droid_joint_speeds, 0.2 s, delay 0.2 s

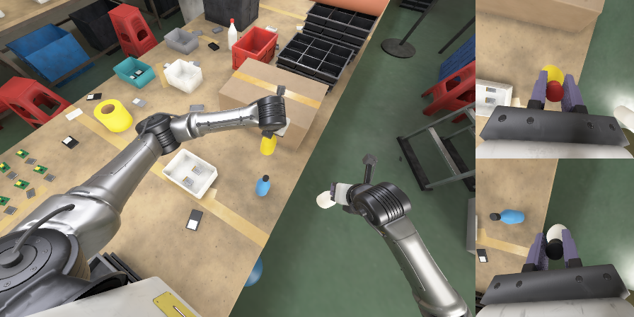R joints 48 36 -55 114 -134 87 36, 526 -138 345, 41 19 -89, 42 -91 0, 25. L joints 59 29 -61 99 40 -92 -120, 605 143 370, 46 4 -89, 8 -100 0, 25. Torso joints 503. Base. Camera 213 35 882, 38 25 -89, 55 -83 0

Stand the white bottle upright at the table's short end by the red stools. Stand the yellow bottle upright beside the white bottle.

[0.00, 0.00, 0.00, 0.00, 0.00, 0.00, 0.00, 0.99, 0.00, 0.00, 0.00, 0.00, 0.00, 0.00, 0.00, 1.00, 0.000, -0.027, 0.000, -0.12]
